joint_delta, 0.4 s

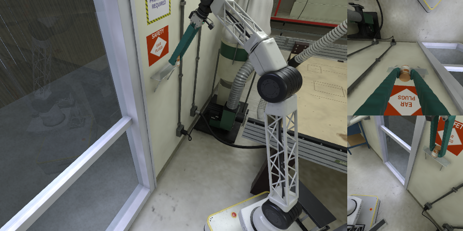R joints 77 20 46 11 88 -21, 346 -873 1357, 29 -38 -88, 80 60 0, 53. Torso joints 196. Camera 757 170 1868, -26 -70 -67, -94 35 0

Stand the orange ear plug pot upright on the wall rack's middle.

R496578351519564482490
